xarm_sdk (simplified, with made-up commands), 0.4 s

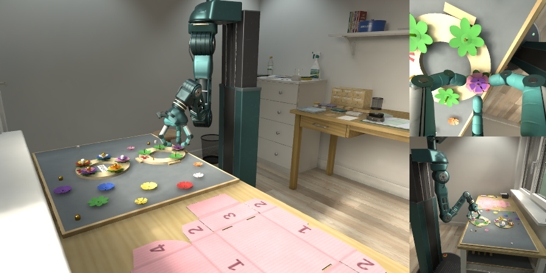R 282 185 42, 0 0 -100, -100 -5 0, 45, tips 0 -31 137, 27 15 136, -26 15 136. Base. Camera 660 1282 416, -40 -87 -28, -91 42 0
arm.set_servo_cartesian([282.3, 185.1, 42.2, -179.9, 0.2, -87.2])
arm.set_gripper_position(259)
arm.move_thumb(0.0, -31.3, 136.5)
arm.move_index(26.7, 15.4, 136.4)
arm.move_middle(-26.2, 15.1, 136.3)
base.move(0.0, 0.0, 0.0)

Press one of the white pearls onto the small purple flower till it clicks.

arm.set_servo_cartesian([352.3, 142.0, 49.0, -180.0, 0.3, -93.5])
arm.set_gripper_position(257)
arm.move_thumb(0.0, -30.5, 136.5)
arm.move_index(26.7, 15.8, 136.3)
arm.move_middle(-26.2, 15.5, 136.2)
